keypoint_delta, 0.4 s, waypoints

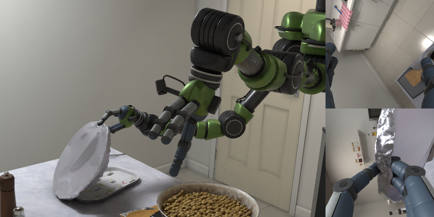R -212 518 1631, -79 14 -59, 11 99 8, 0, tips 0 -5 147, 12 4 147, -12 5 148. L 23 277 728, -42 70 -58, 20 70 69, 126, tips 0 75 145, 12 -74 147, -12 -74 147. Camera 776, 1 26 96, 100 -4 0

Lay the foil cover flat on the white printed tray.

R584584566513569507522566513t500513494i500490496m500488495 L499501500
